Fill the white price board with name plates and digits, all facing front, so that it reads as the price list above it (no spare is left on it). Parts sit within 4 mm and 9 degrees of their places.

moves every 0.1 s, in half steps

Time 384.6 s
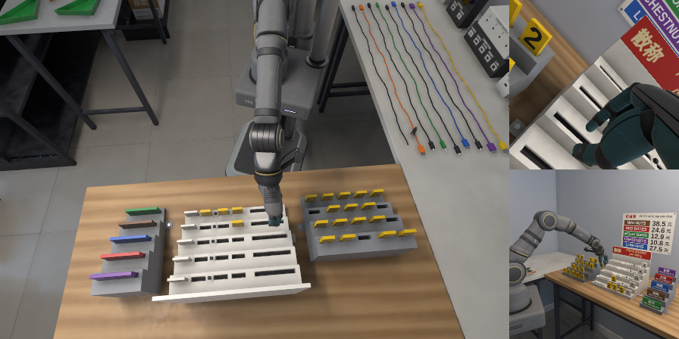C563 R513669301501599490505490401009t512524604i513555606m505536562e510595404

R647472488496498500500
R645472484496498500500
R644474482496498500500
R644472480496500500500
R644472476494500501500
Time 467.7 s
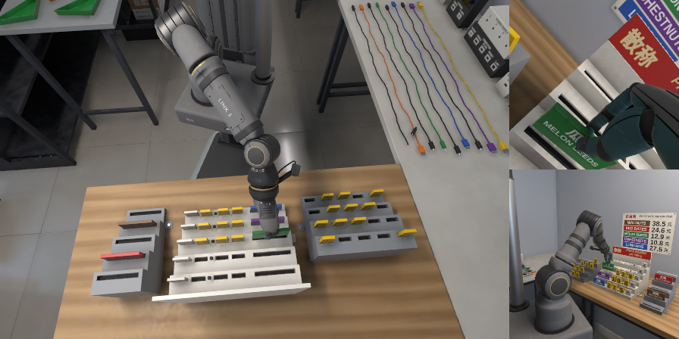C563 R507667291500600490506490401000t513531605i513546606m505538553e459596381

hold
hold
Rt503510497i502491497
hold
hold
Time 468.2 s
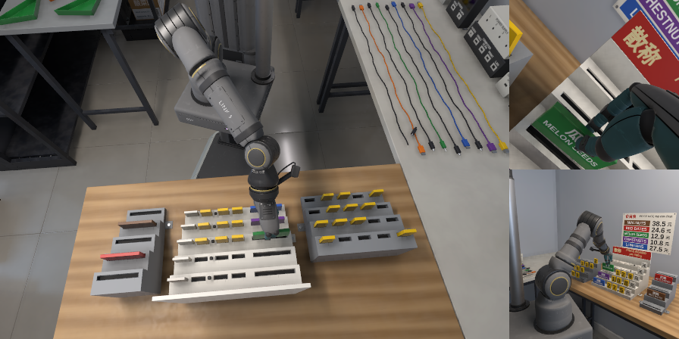C563 R507668291500599490506490401000t513531605i514546606m505538553e459597381

hold
hold
R496498502
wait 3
R498498501502502499500
R496502502
R496508502500504500500
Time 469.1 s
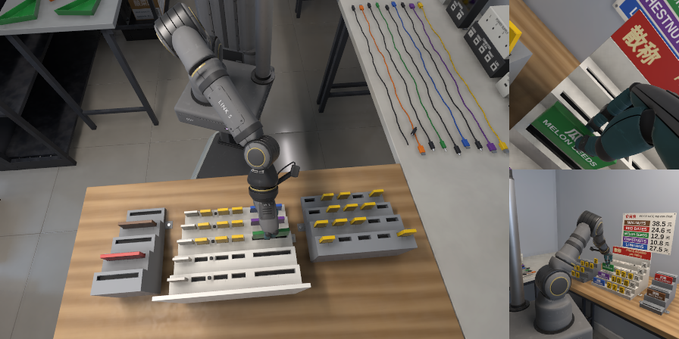C563 R506668291500600490506490401000t514531605i515546606m505538553e459596381

R496512500500504500500
R498514501
R498514501500502500500
R498514501
R498514501
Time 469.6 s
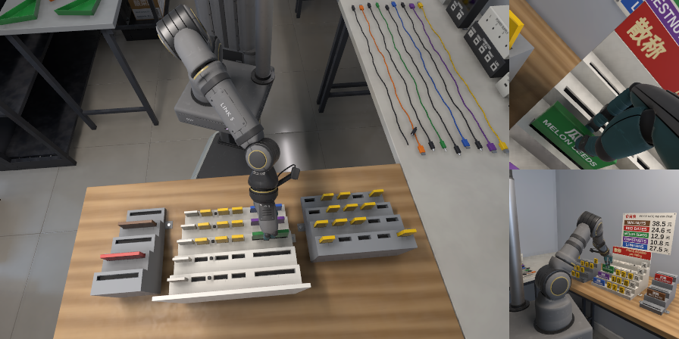C563 R506671291500600490504490401000t514531605i515546606m505538553e460597380

R497514499
R498514501
R498514501
R498510501
hold
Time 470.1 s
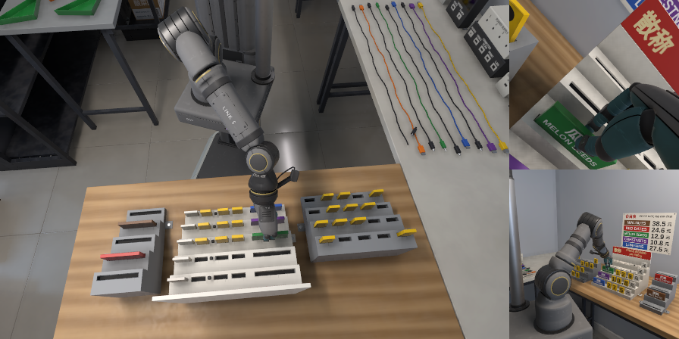C563 R506674291500600490504490401000t514531605i515546606m505538553e460598380

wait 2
Rt501506498i500494498
Rt500501500i500499500
Rt500499500i500501500
Rt500498500i500501500
Rt500498500i500502500
Rt500497500i500503500
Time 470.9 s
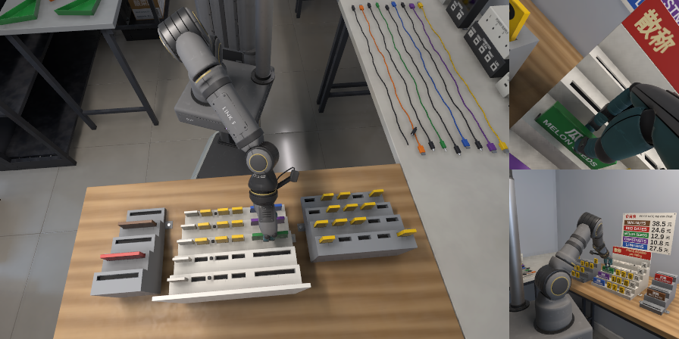C563 R506675291500600490504490401002t513528605i514548606m505538553e460598380

Rt500494499i499507499m500499502
Rt500496499m500498504
Ri499504499m500499506
Rm500500505
R498494501m500500504
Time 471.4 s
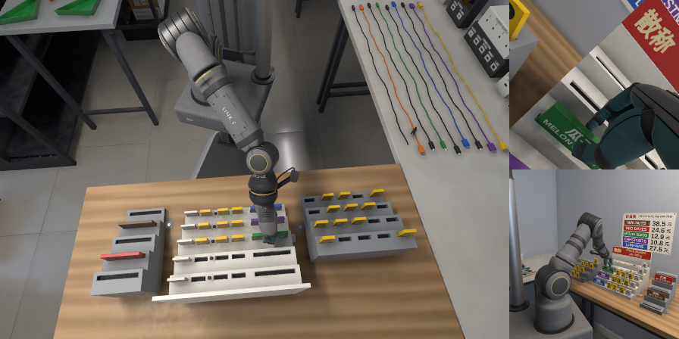C563 R506675291500600490504490401009t513524604i513555605m505536559e460598380

R498480501m500500504
R506464499t499500500m500500502
R526446495m500500502
R558440493500498500500
R590440488
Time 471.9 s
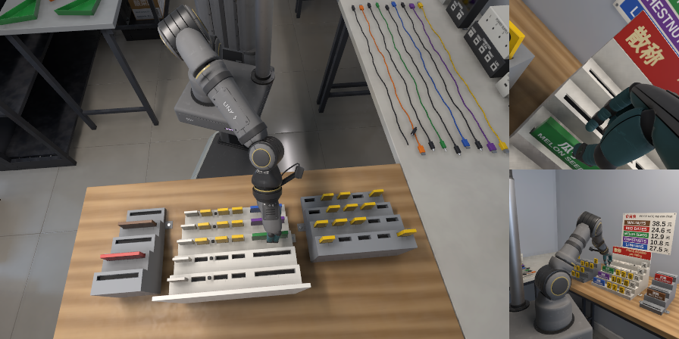C563 R510668291500600490504490401009t513524604i513555605m505536562e461597380

R617448485498496501500
R630456484
R630470484497496499500
R616490487
R591512489
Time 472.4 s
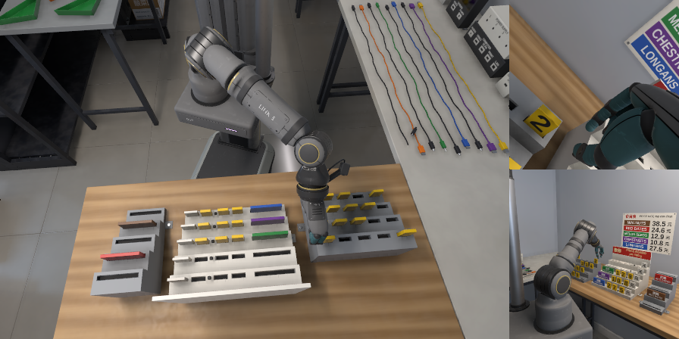C563 R534660287500599490506490401009t512524604i513555605m505536563e475607374

R556532494499498498500
R527540497
R508536499497498499500
R500524500
hold
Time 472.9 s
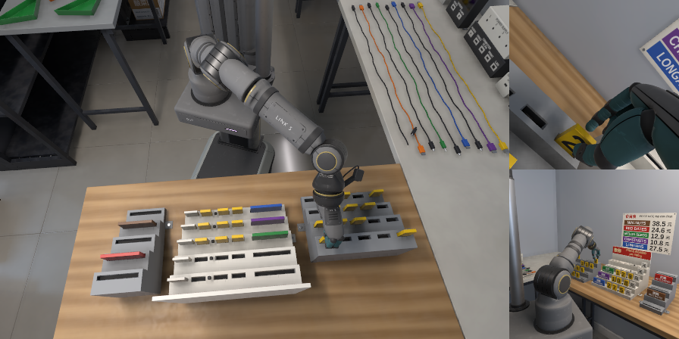C563 R542666287501599489507489401009t512524604i513555605m505536563e480612372

R498504501
hold
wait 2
Rt500501500
Rt500504500i500496500
hold
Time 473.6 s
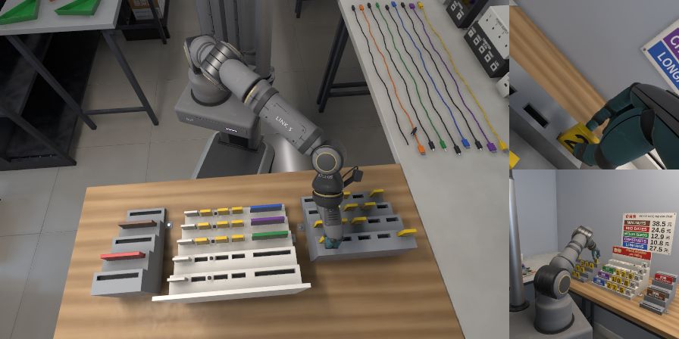C563 R542667287501599489507489401008t513525604i513554605m505536563e480612372

Rt500504500i500496500
Rt500504500i500496500
Ri500496500
Rt500504500i500495500
Rt500504500i501495500
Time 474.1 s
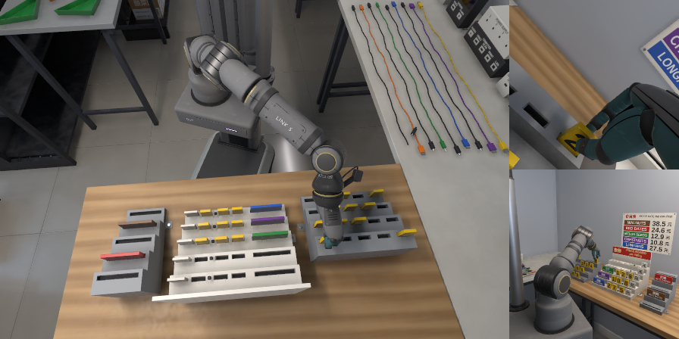C563 R542667287501599489507489401000t513530604i513548606m505536563e480612372

Rt500502499i500497499
Rt501506498i501494497m500500498
Rt501507497i501492496m500500497
R497488499t501509497i501492497
R496472500m500500497e495498498
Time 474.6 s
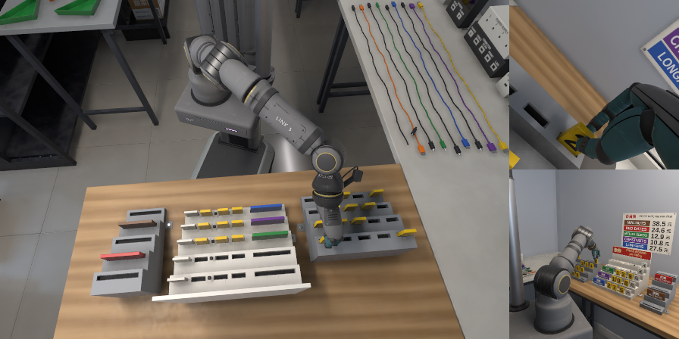C563 R542667287501599489507489401000t513531604i514547605m505536560e480612372

R493446499m500500497
R487422499502500499500
R461412495m500500497
R428412489
R393438483
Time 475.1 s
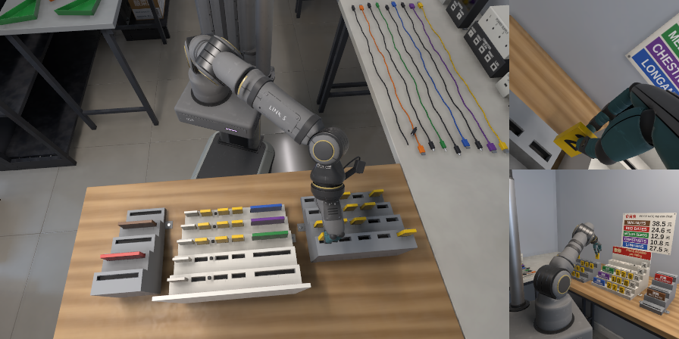C563 R537654286501599489507489401000t513531604i514547605m506536556e477609373

R369466478m500500498
R358496478500502500500
R353510476e413470515
R354518478m500501498
R355522477503502501500
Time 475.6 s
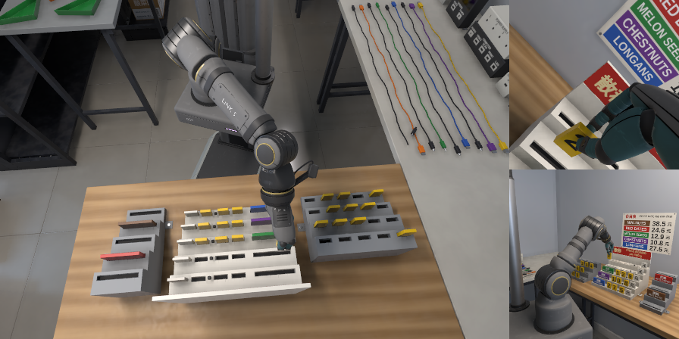C563 R510651281501599489506489401000t513531604i514547605m506537554e460601376

R368526480
R384530482
R412534487
R438538492
R464534496
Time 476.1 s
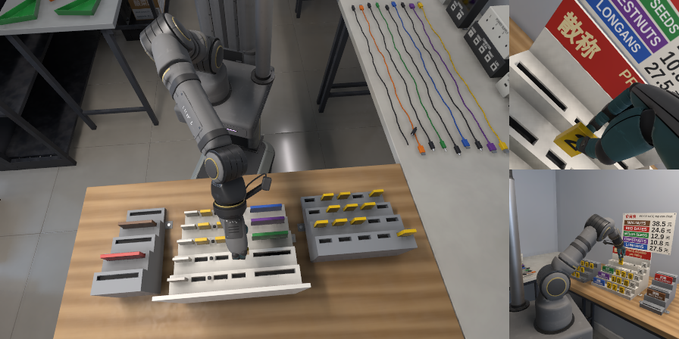C563 R489657278500600490506490401000t513531604i514547605m506538553e450600378

R481526497
R493516499
hold
hold
hold
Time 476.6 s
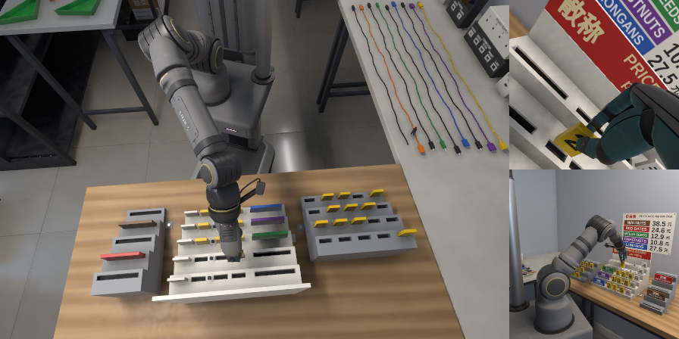C563 R487661277500600490506490401000t513531604i514547605m506538553e449601378

hold
R498500501
R498504501502502499500
R496510502
R496514502
R498514501
R498514501
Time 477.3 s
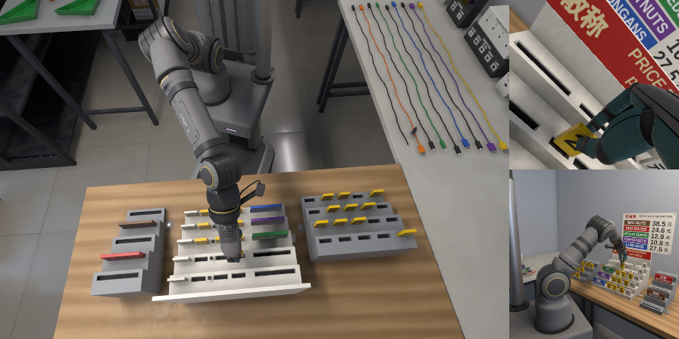C563 R486663278500600491505491401000t513531604i514547605m506538553e449601377

R500514500
R498514501
R498514501
R498514501
R498514501
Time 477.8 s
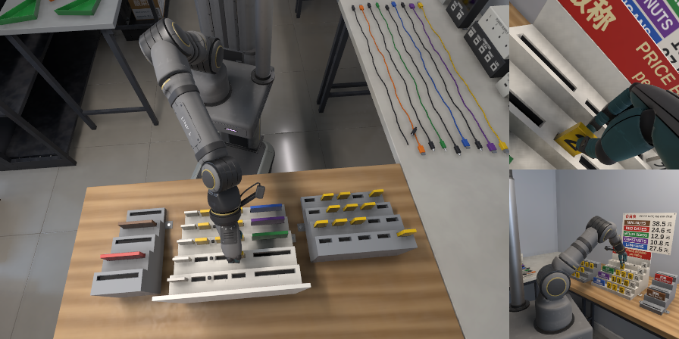C563 R486666278501600491505491401000t513531604i514547605m506538553e450601377

hold
hold
hold
Rt501508498i501493498
Rt501504499i501497499
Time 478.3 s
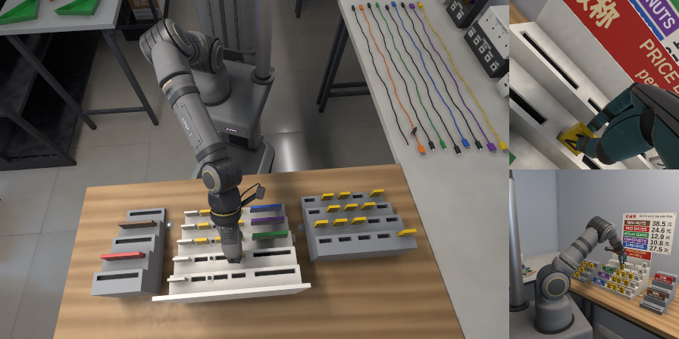C563 R486667278500600491505491401000t513531604i513547605m506538553e450602376

Rt500499500i500500499
Ri500501500
Rt500498500i500501500
Rt500498500i500502500
Rt500496500i499503500
Ri499504500
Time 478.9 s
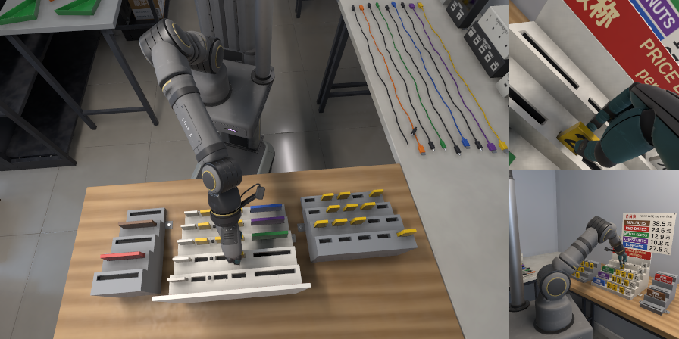C563 R486667278500600491505491401004t513527604i513550605m506537553e450602376

Ri499504500m500499504
hold
Rt500499500i500502500m500499507
R500490500
R500478500
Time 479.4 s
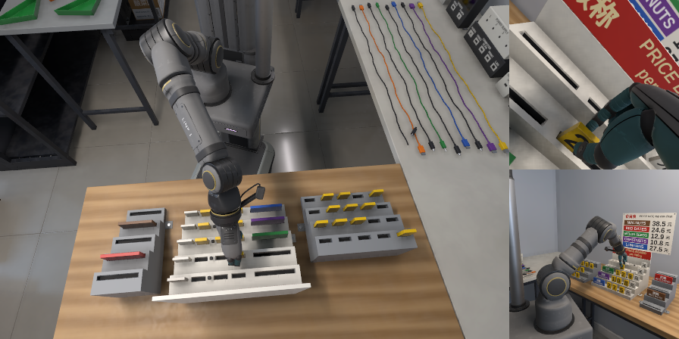C563 R486667278501600491505491401008t513525604i513554605m506536560e450602376

R513464505m500500502
R535458516m500500502
R568464527e524484511
R600478540499500498500e539486510
R620492547e550490505
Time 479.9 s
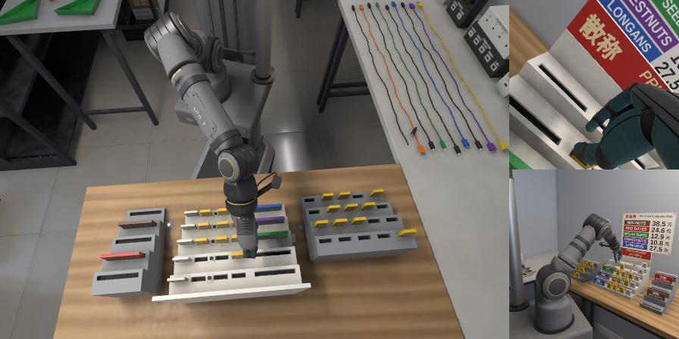C563 R497661282501600491505491401008t513525604i513554605m506536562e453599378

R630502551497498499500e558494504
R633508552
R633512552
R631514553
R629518552500498500500
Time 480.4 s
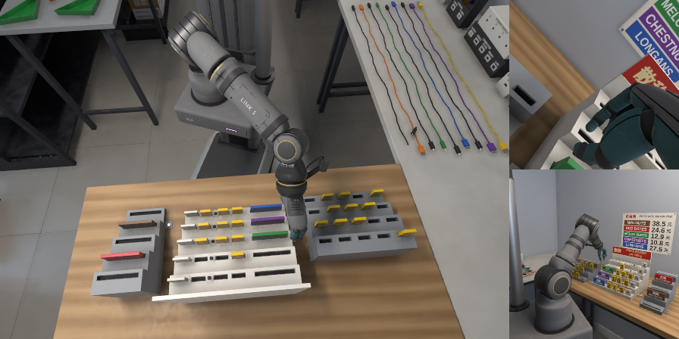C563 R524663292501599490506490401008t513525604i513554605m506536562e465599378

R615526546
R598536541498498501500
R568548527
R538552517
R514546507
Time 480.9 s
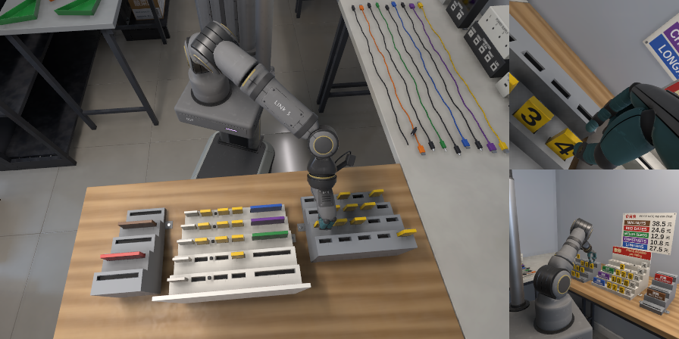C563 R540671298500599489507489401008t513525604i513554605m506536562e476604377

R502534504500498500500
R497520499
hold
hold
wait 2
R498498501t500504500i500496500
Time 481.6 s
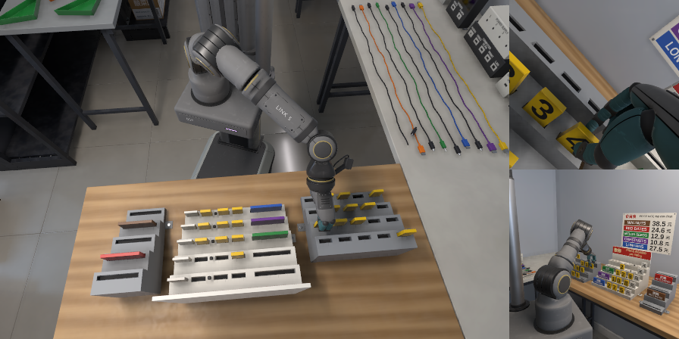C563 R540674299500599489507489401008t513525604i513554605m506536562e477605376

hold
Rt500504500i500495500
Rt500504500i501495500
Rt500504500i501495500
Rt500504500i501495500
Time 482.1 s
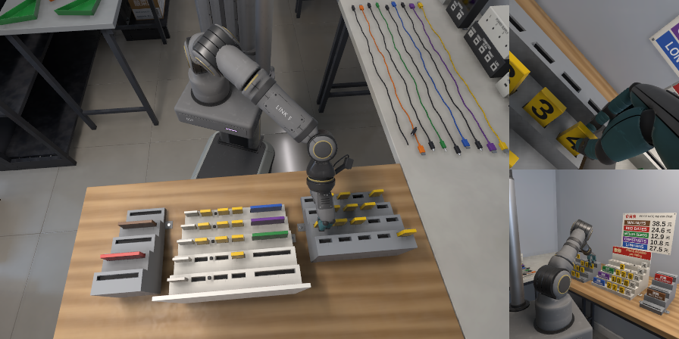C563 R541674299500599489507489401000t513530604i514548606m506536562e477605376

Rt500501499i500498499
Rt501505498i501494497m500501499
Rt501508497i501492497m500500497
Ri501493498
R498490501m500500497
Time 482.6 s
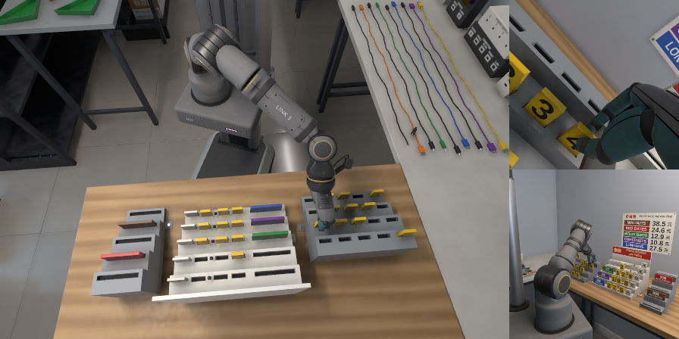C563 R541674299500599489507489401000t513530604i514547605m506536560e477605376

R498478501m500500497
R495454498
R490432496i501493497m500500497e482484508
R469416489
R442412481
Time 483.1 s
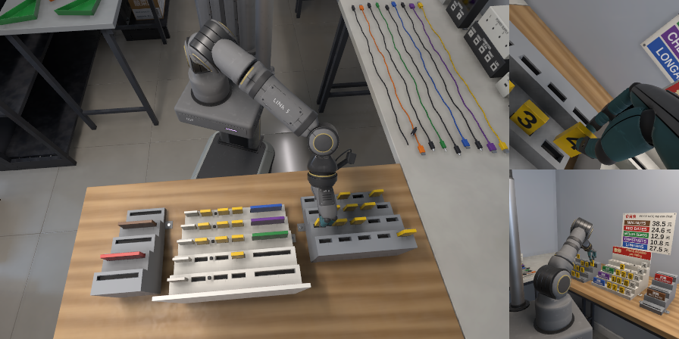C563 R539666298501599489508489401000t513530604i514547605m506537556e475603377

R409420471m500500498
R389438465502502499500
R376454459
R371464457m500501499
R368470456
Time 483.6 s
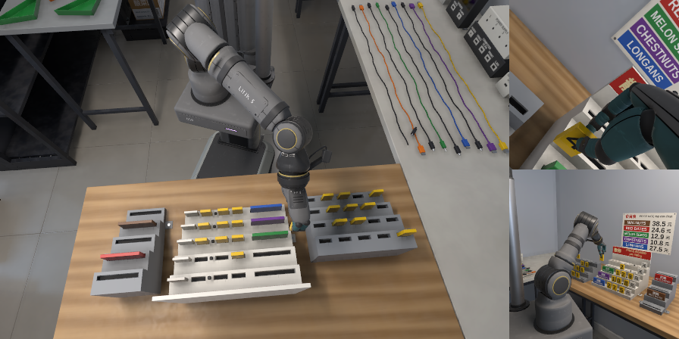C563 R519653291501599490507490401000t513530604i514547605m506537554e463597381

R368470456
R369472458e439498504
R369474458
R369484458502502499500
R371498457
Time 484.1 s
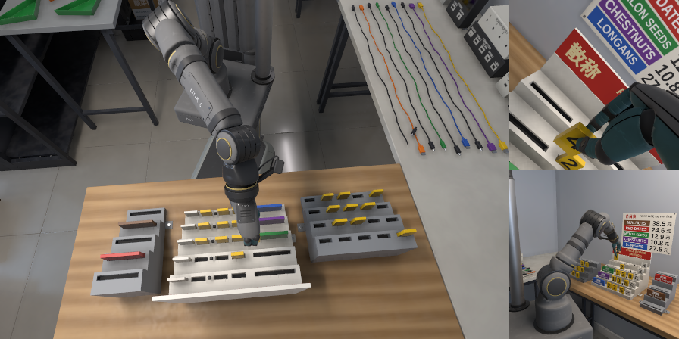C563 R493648283501599490506490401000t513530604i514547605m506538553e452596382

R387522464
R411544470
R442560481
R467562490
R485550496
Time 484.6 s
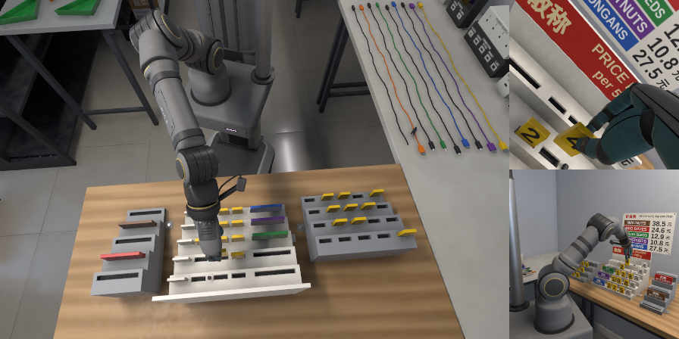C563 R477656277501600491506491401000t513530604i514547605m506538553e445600380

R494534501
R498520501
hold
hold
hold
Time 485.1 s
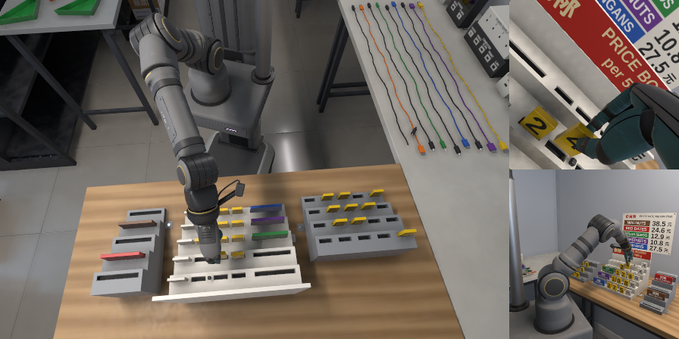C563 R476661277501600491506491401000t513530604i514547605m506538553e445600379

hold
R498502501503500501500
R498506501
R500510500504502500500
R500512500
R497514499
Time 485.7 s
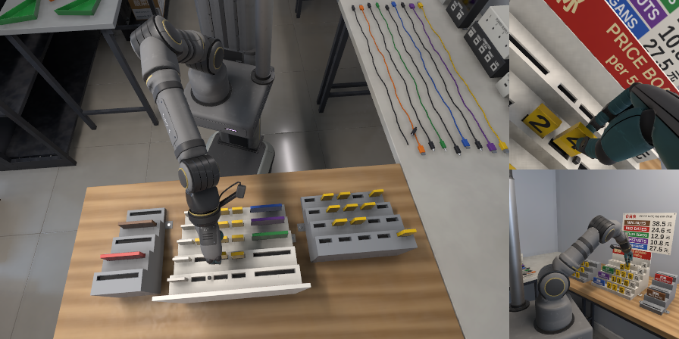C563 R476663277501600493505493400000t513530604i514547605m506538553e445601378

R497514499
R498514501
R498514501
R498514501
R498516501
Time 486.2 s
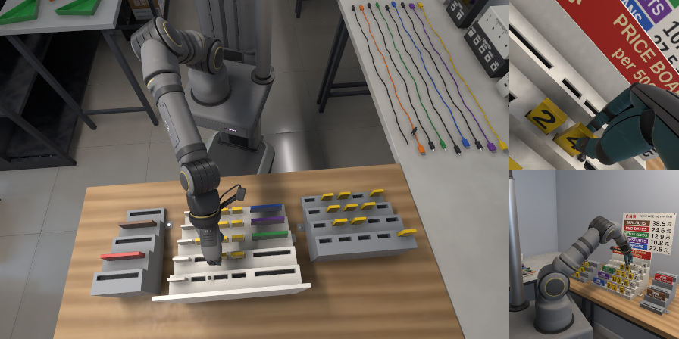C563 R476666277501600493505493400000t513530604i514547605m506538553e445602378

R500514500
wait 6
R498502501
hold
hold
Rt501507498i501495498
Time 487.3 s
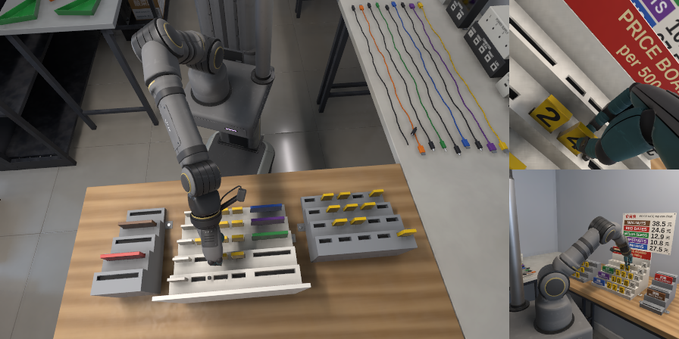C563 R476667277501600493505493400000t513531604i514547605m506538553e445602377

Rt500503499i500498499
Rt500499500i500501500
hold
Rt500498500i500501500
Rt500497500i500502500
Rt500496500i499504500
Rm500500501
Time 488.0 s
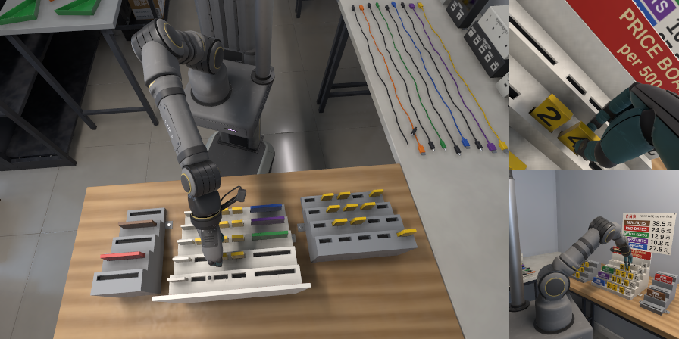C563 R476668277501600493505493400004t513527604i513550605m506538553e445602377

Ri499504500m500500502
Rm500499506
Rt500499500m500499504
R498488501
R500474500m499499503
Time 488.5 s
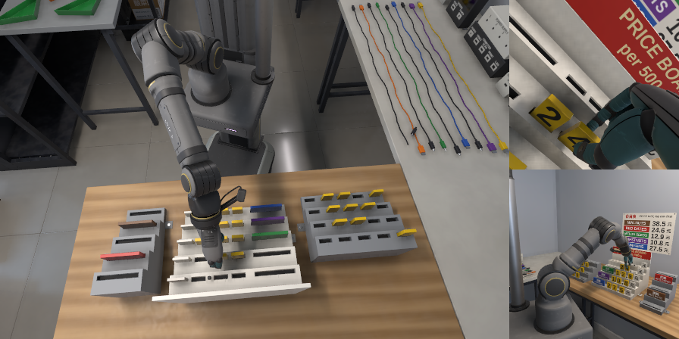C563 R476667277501600493505493400008t513525604i513554605m506536558e445602377

R511456506
R530446513e504486514
R560454529m500500502e519478518
R587472541
R608494550497498499500m500501501
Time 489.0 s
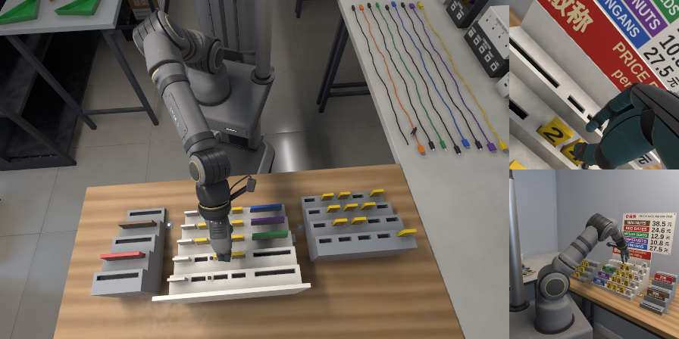C563 R484659280501600493505493400008t513525604i513554605m505535561e448599380

R617508555m500501501
R619518556
R620522557
R622524557
R619524556498498501500
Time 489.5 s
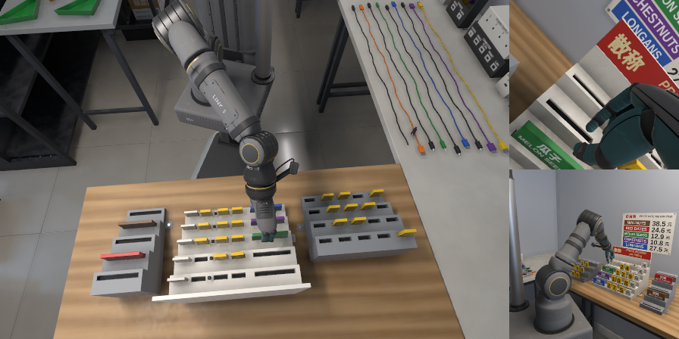C563 R508662291501600491506491401008t513525604i513554605m505536562e459595382

R619524556
R619524556
R619524556e557518491
R619524556497500499500e558524488
R617528555
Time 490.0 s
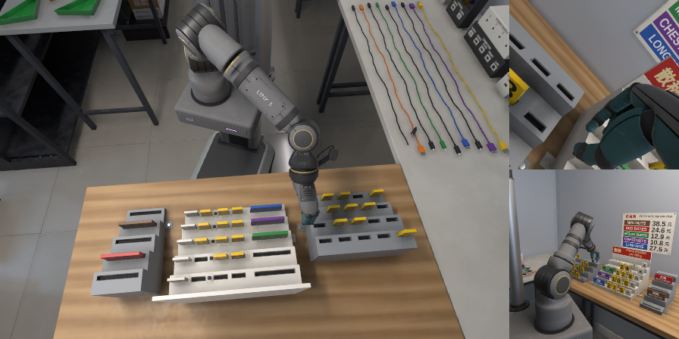C563 R532667302500600491506491401008t513525604i513554605m505536562e471598381

R614530554497498499500
R601538548
R579548538
R550554525
R525554513
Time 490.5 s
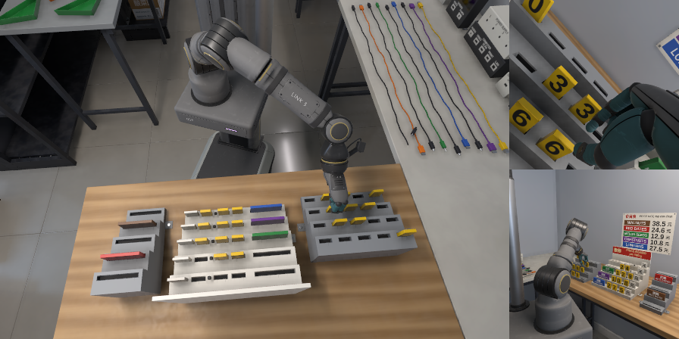C563 R551676311501599490507490401008t513525604i513554605m505536562e482604379

R509544505
R500530500
R498516501
hold
hold
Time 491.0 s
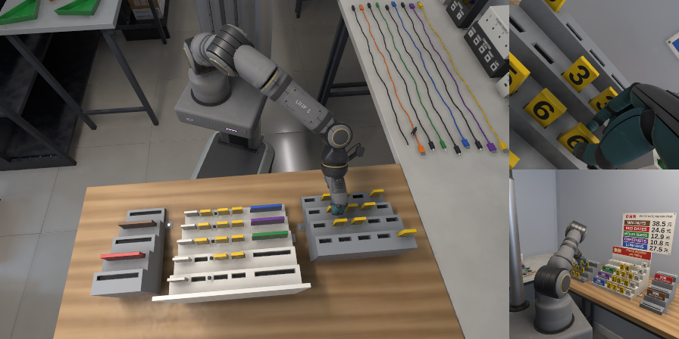C563 R552682312501599489507489401008t513525604i513554605m505536562e484607378

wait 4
R497498499
hold
hold
Rt500503500i500497500
Rt500504500i500496500
hold
Rt500503500i500496500
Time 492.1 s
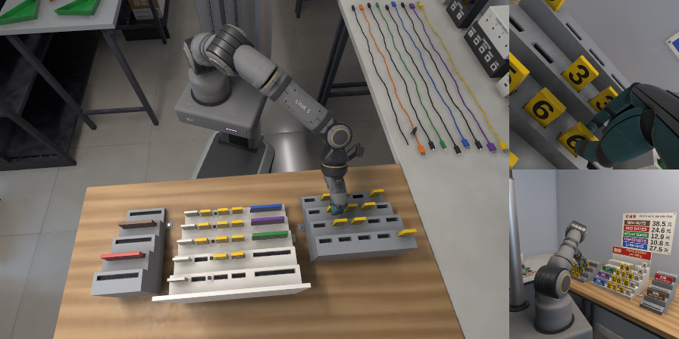C563 R552682311501599489507489401003t513528604i513551605m505536562e484607378

Rt500503500i500496500
Rt500503500i501496500
Rt500503500i501495500
Rt500501499i500498499
Rt501505498i501494497m500500498
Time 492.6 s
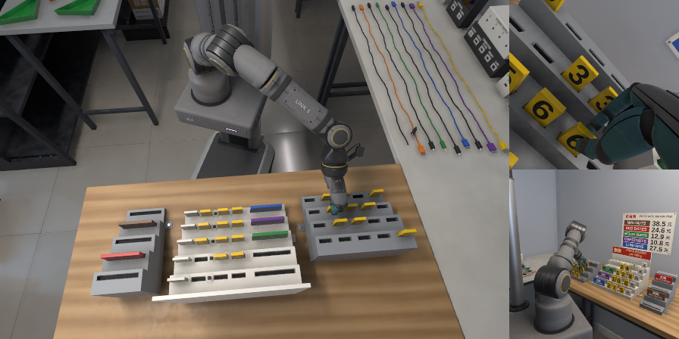C563 R552682311501599489507489401000t513529604i513547605m505536562e484607378

Rt501508497i501493497m500500497
R498492501i501494498
R498480501m500500497
R496460500
R492438497t501506498m500500497
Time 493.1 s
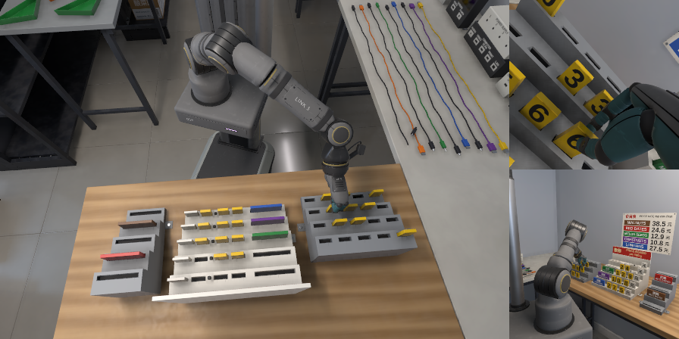C563 R552679311501599489507489401000t513531604i514547605m505537558e484606379

R476420491
R448412479
R416418466m500500498
R391434458
R377452452
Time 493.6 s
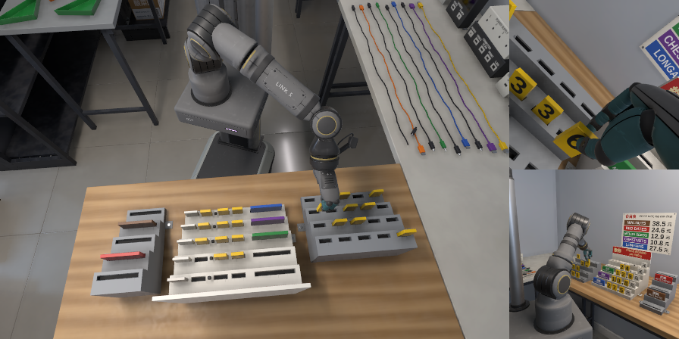C563 R539663306501599489507489401000t513530604i514547605m505537555e475598382

R370464449m500500498e427470514
R370470449
R367472448
R369474447503502501500
R367474448m500501499
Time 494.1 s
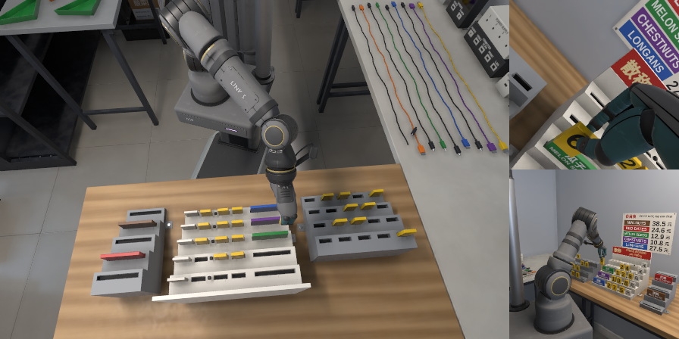C563 R513658296501600490507490401000t513530604i514547605m505537553e462593385

R367474448
R367474448
R367474448
R367474448
R367476448500502500500
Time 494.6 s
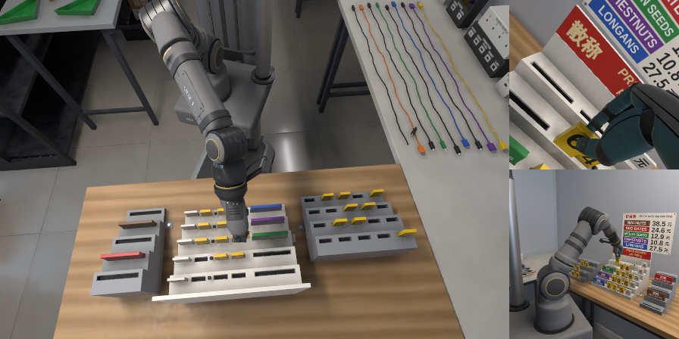C563 R487653285500600491506491401000t513530604i514547605m505538553e451593386

R367482448e439526485
R375496451
R393516459
R417536468
R446548480
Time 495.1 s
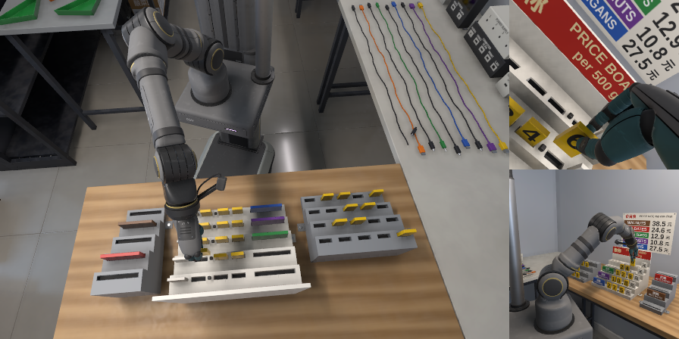C563 R466655277501600491506491401000t513530604i514547605m505538553e441599382

R469548489
R488536497
R497524499
hold
hold
